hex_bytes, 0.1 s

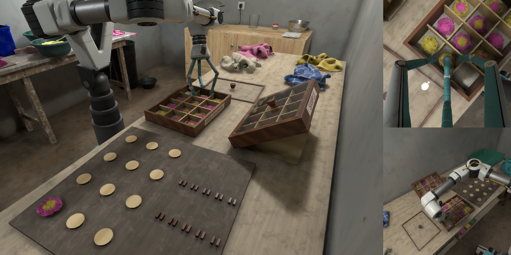R 42 436 917, 6 93 -36, -93 18 32, 62, tips 0 -39 199, 37 20 200, 27 -15 166. Base. Camera 472, -1 56 83, 100 1 0

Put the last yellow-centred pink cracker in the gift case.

800800800800800800A8B8008008007F48027F4800800800800800800
